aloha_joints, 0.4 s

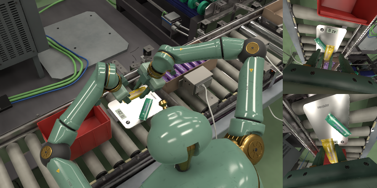R joints -22 140 47 108 -69 54 -59, 586 -151 129, 27 38 -88, -96 2 -28, 33. L joints 110 7 -60 86 -137 115 125, 576 -67 177, 20 -40 -89, 98 0 22, 60. Torso joints 130. Camera -85 308 1031, 54 -38 -75, -58 -82 -1
[1.924, 0.127, -1.049, 1.504, -2.386, 2.008, 2.189, 0.54, -0.384, 2.441, 0.814, 1.881, -1.197, 0.936, -1.034, 0.30, 0.130]

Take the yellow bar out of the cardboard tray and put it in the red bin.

[1.857, 0.090, -1.074, 1.490, -2.433, 1.940, 2.234, 0.40, -0.383, 2.441, 0.814, 1.881, -1.197, 0.936, -1.034, 0.21, 0.130]
